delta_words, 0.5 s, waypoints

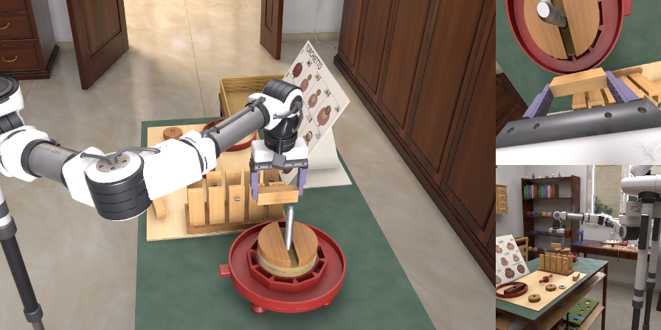R 76 681 908, 1 100 1, -99 1 -15, 89. Base. Camera 858, 1 56 83, 100 -2 0

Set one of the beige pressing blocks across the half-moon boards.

R right 16 down 11 near 64 tipaway 0 close 10
